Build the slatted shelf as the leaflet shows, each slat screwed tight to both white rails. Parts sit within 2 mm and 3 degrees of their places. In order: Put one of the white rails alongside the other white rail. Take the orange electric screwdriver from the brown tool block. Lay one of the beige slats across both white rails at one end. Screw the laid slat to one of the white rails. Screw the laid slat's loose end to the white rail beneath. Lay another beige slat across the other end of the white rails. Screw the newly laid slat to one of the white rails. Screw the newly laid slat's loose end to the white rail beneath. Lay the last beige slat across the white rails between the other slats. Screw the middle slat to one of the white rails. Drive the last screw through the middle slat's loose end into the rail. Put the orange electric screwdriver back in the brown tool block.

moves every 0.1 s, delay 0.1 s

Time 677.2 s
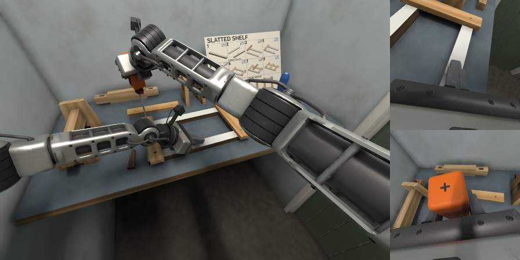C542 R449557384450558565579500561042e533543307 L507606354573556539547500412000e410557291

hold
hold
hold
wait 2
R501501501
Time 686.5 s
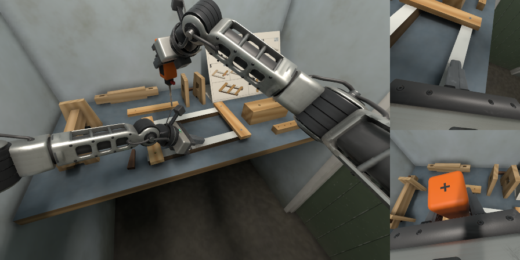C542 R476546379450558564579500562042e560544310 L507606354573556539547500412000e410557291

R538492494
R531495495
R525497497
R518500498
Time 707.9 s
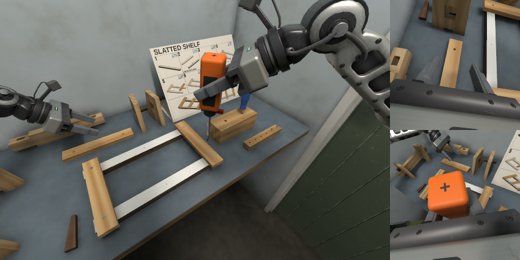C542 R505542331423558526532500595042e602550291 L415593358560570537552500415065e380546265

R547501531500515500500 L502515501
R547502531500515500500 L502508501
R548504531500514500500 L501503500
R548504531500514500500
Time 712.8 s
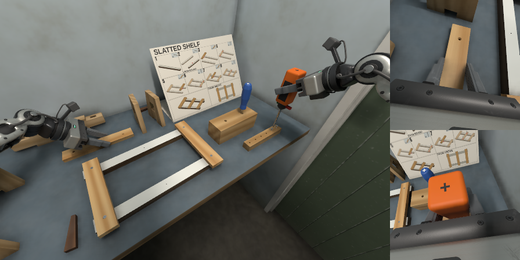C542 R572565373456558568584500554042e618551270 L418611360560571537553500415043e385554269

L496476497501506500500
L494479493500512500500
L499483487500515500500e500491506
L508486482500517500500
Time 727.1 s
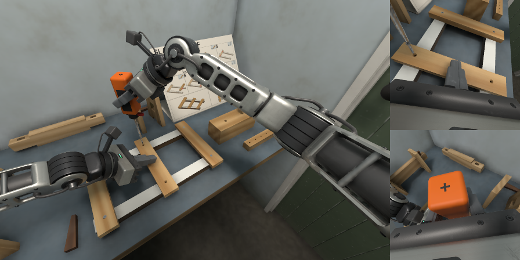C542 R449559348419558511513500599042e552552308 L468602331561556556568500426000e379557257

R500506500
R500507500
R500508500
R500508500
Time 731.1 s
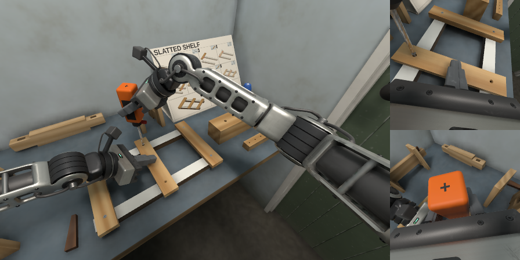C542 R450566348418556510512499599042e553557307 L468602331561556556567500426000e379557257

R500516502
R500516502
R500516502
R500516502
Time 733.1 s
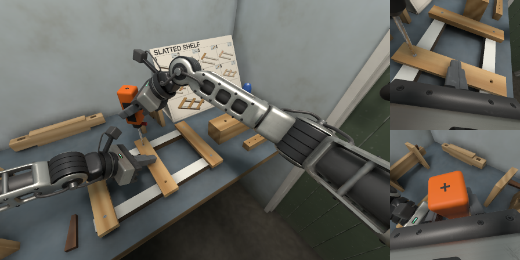C542 R450568348418556510512499599042e553558306 L468602331561556556568500426000e379557257

hold
hold
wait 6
R499512502
R498508502
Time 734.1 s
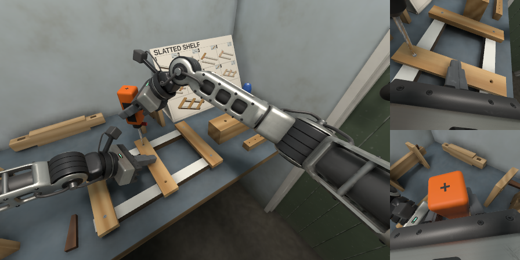C542 R450568348418556510511499599042e553558306 L468602331561556556568500426000e379557257

R498504502 L499504500
R498499501
R498490500
R500479500 L499503500
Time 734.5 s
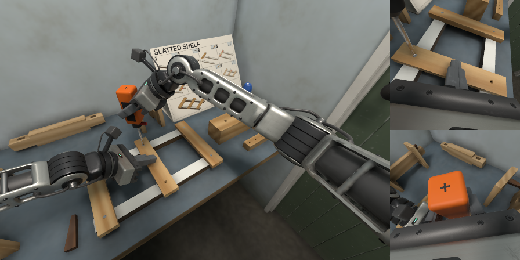C542 R449568348419558510512500599042e553557306 L469602331561556556568500426000e379557257

R508467502500503500500 L499496500
R518463505500506500500 L500488500e498491503
R530463508500508501500 L501484500500504501500
R541466510500509501500 L501488499500508501500
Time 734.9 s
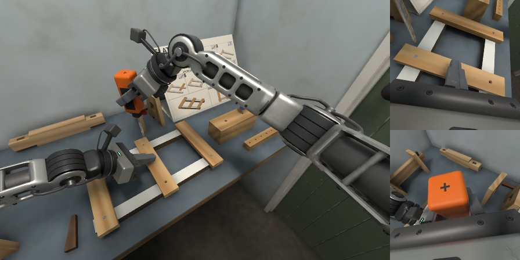C542 R453556349420558514517500598042e555551308 L469600331561557555568500426000e379555257

R548472512500510500500 L501494500500512500500
R550477512500510500500 L501498500500516500500
R552482513500511500500 L500500500500516500500
R553485513500512500500e535498491 L501500499500516500500
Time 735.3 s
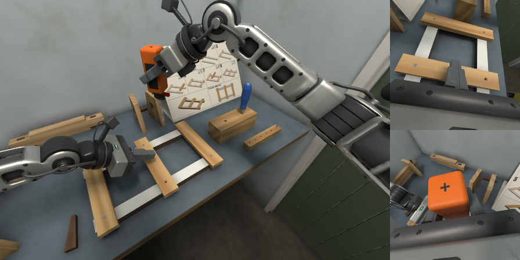C542 R472544354422558526532500595042e570546308 L469597331569558544554500416000e378548260

R554488513500513500500e534499489 L501501498500515500500
R555491513500513500500e534498487 L501503498500513499500
R556494514500513499500e533499485 L500509499500509499500
R556496514500513499500e532499483 L500514499500505500500
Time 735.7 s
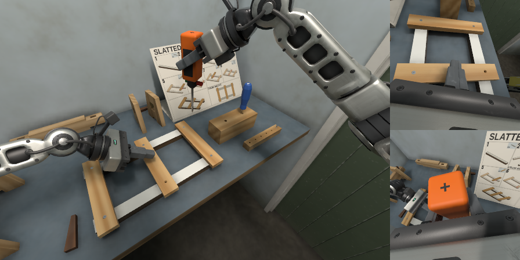C542 R496538359429557540549500587042e586545303 L469597330577557528535500406000e379550262

R555498514500514500500 L499515500
R556500513500514500500 L500512500
R556502513500513500500 L500507500
R556504513500513500500
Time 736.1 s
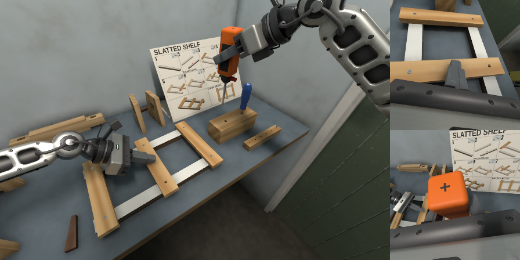C542 R521538365439558554566500575042e599545295 L469603331578557525531500405000e381553263

R556507513500513500500 L499504499
R555510513500513500500
R555513513500512500500
R554515512500511500500
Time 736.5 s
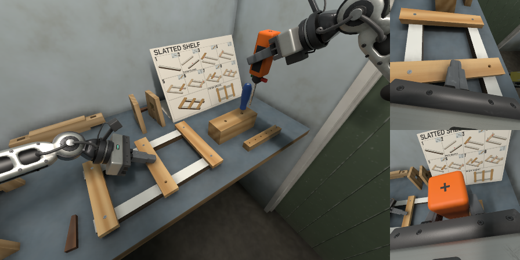C542 R542540370449558564578500563042e609546285 L469603331578557525531500405000e381553263

R552519512500511500500
R549523511500510499500
R542527509500509499500
R534529507500508500500
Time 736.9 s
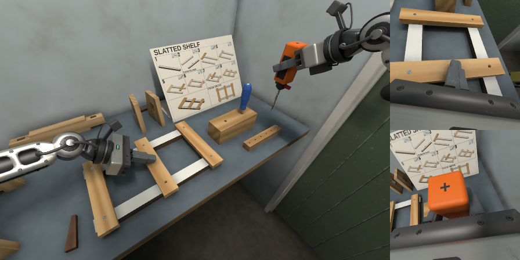C542 R565548375460558571587500549042e616547276 L469603331578557525531500405000e381553263

R522530505500506500500
R512527503500504500500
R504522501
R501515500
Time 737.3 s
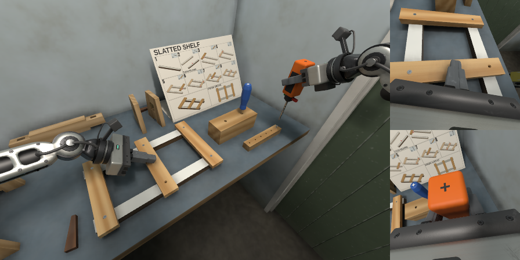C542 R578562378468557575592500539042e618549271 L469603331578557525531500405000e381553263

R500507499
hold
hold
hold
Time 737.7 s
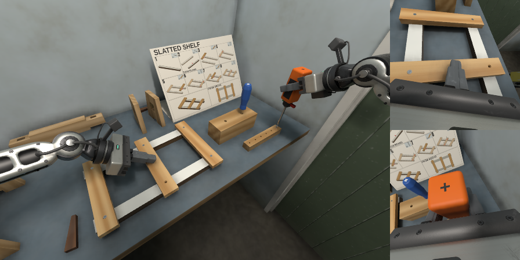C542 R579566378468558575592500539042e619550270 L469603331578557525531500405000e381553263

hold
R500501501
R500502501
R500504500
R500504500
R500505500
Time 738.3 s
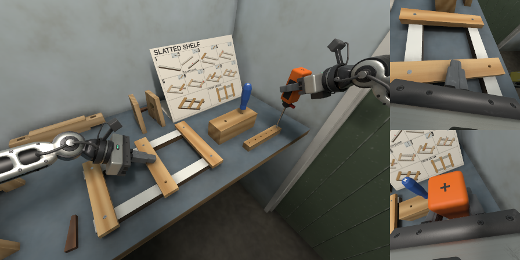C542 R579567378468557575592500539042e619551270 L469603331578557525531500405000e381553263

R500505499
R500504499
R500503500
hold
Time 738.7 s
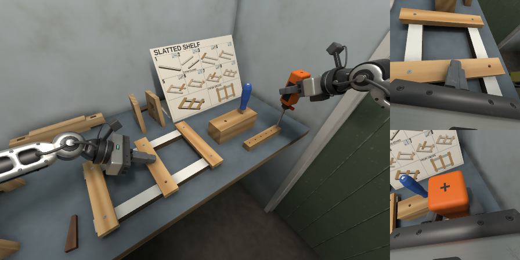C542 R579569378468557576592500539042e619551269 L469603331578557525531500405000e381553263

hold
hold
R500502500
R500500500
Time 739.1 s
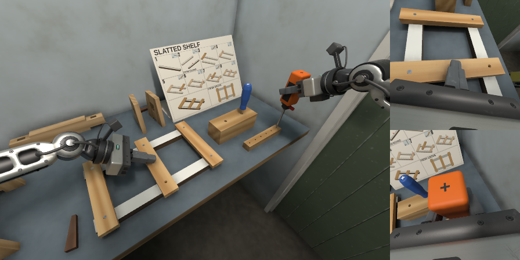C542 R579569378468557576592500539042e619551269 L469603331578557525531500405000e381553263

R499496501
R499488501
R499478501
R499471499
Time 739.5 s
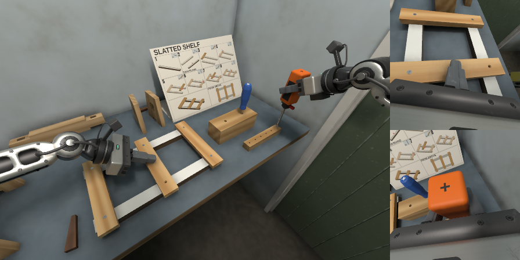C542 R579567378468558575592500539042e618551270 L469602331578557525531500405000e381553263

R495468497500498500500
R484467491500494500500
R471468483500491500500
R461473477500489500500
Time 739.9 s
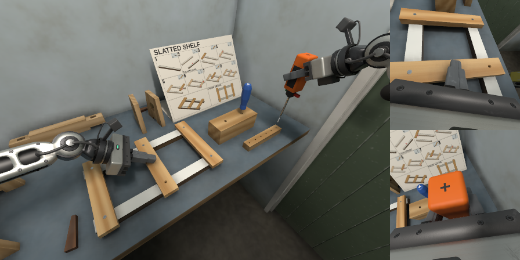C542 R576554376465558574591500542042e618547272 L469603331578557525531500405000e381553263

R456479475500488500500
R454485474500488500500
R453488473500488500500
R453491472500487500500
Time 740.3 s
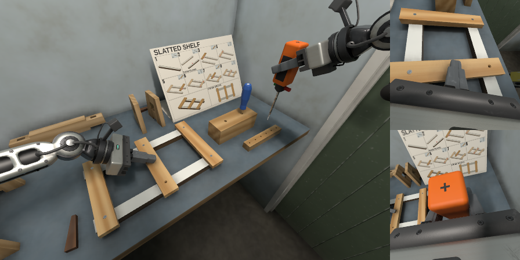C542 R558545366454558567582500557042e617546274 L469603331578557525531500405000e381553263

R453493471500486500500
R453494471500486501500
R454495472500486500500
R454497472500486500500
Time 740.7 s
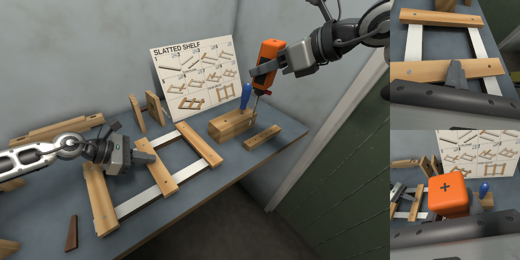C542 R540542355443558558571500570042e614547279 L469603331578557525531500405000e381553263

R453498471500486500500
R453499470500486500500
R454499471500486500500e481501519
R454501471500486500500e480501519
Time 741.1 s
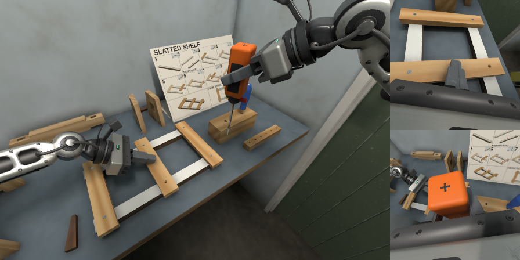C542 R517540341431558543553500585042e607548287 L469603331578557525531500405000e381553263

R454503471500487500500
R454505471499488500500
R455506472500488501500
R456509472500488501500
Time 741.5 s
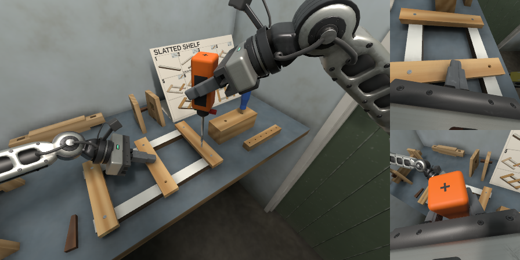C542 R496542328424558528535500594042e596549296 L469602331578557525531500405000e381553263

R458513473500489500500
R464518477500490500500
R472522481500491500500
R483524488500494500500
